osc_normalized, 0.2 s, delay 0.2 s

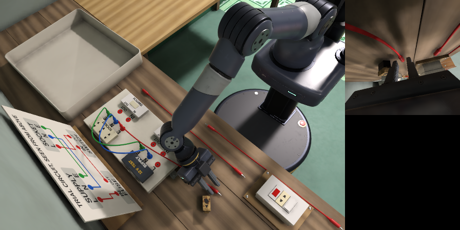R 612 95 24, -5 70 -71, -100 -7 0, 23. Camera 827 196 853, -33 -39 -86, -70 71 -6

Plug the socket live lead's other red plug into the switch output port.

[-0.003, 0.004, -0.004, 0.000, 0.000, 0.000, 0.57]
